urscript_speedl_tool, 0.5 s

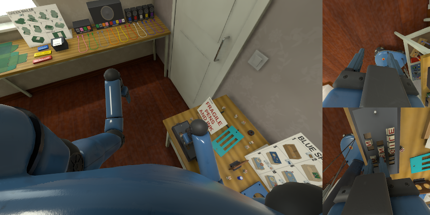R 160 740 208, -1 100 1, 92 0 39, 20. L -250 703 475, 0 100 2, 98 0 -18, 68. Base. Camera 1586, 0 86 51, 100 0 0

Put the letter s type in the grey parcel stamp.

speedl(in_tool([-0.129, 0.196, -0.014, -0.03, 0.01, 0.39]), a=5) # right
rq_move(184) # right
speedl(in_tool([0.000, 0.238, 0.020, -0.01, -0.02, 0.08]), a=5) # left
rq_move(192) # left
set_base([0.000, 0.000, 0.000])
